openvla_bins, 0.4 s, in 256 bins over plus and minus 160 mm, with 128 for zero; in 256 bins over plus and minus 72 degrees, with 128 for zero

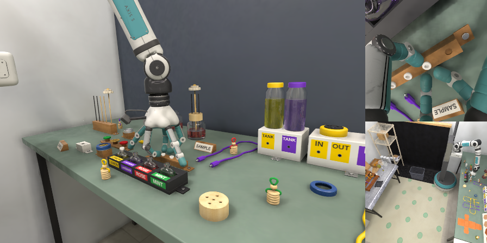R -58 99 624, 5 98 21, 66 -19 73, 21, tips 0 -19 132, 113 -36 129, 11 15 132, -11 15 132, -112 -36 130. Base. Camera 249, -5 -98 -21

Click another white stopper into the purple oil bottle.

128 129 129 128 128 128 35 128 128 128 128 128 128 128 128 128 128 128 128 128 128 128 128 128 128
